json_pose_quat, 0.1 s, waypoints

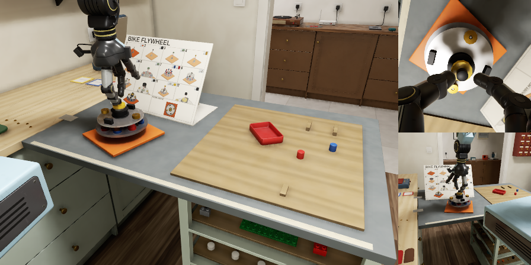R 682 81 152, 9 2 -100, 98 17 9, 28, tips 0 -27 176, 30 122 159, 0 24 178, -30 122 159. Camera -69 -413 474, 84 25 -48, 28 -96 -2
{"arm": {"position": [0.682, 0.081, 0.152], "rotation": [0.028, 0.643, 0.765, 0.038], "gripper": 0.028, "thumb": [0.000, -0.027, 0.176], "index": [0.030, 0.122, 0.159], "middle": [0.000, 0.024, 0.178], "ring": [-0.030, 0.122, 0.159]}}

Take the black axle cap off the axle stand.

{"arm": {"position": [0.682, 0.081, 0.149], "rotation": [0.028, 0.640, 0.767, 0.038], "index": [0.030, 0.126, 0.156], "middle": [0.000, 0.025, 0.178], "ring": [-0.030, 0.126, 0.156]}}
